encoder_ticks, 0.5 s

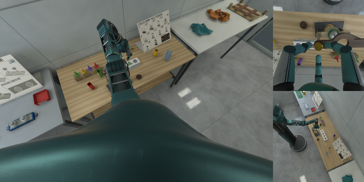R joints -21 59 47 -42 -111 -89, 623 131 305, 0 0 -100, -11 99 0, 44, tips 0 -31 153, 27 15 153, -26 15 152. Torso joints 770. Base. Camera 91 4 883, 43 2 -90, 6 -100 0
1813,2718,2583,1571,782,1030,44,0,-31,153,27,15,153,-26,15,152,770,0,0,2048

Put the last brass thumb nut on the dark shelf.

1859,2640,2818,1551,777,790,44,0,-31,153,26,16,153,-25,15,152,770,0,0,2048
